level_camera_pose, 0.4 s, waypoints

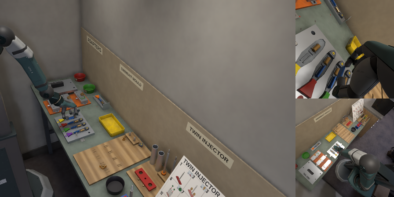R -363 991 1145, 15 97 -21, 83 0 56, 17, tips 17 24 107, 18 68 108, 7 44 64. Base. Camera 1069, 7 57 82, 99 -12 0
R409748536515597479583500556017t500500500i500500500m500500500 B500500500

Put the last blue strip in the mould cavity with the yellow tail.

R401756548510599488584498554002t500502499i500496499
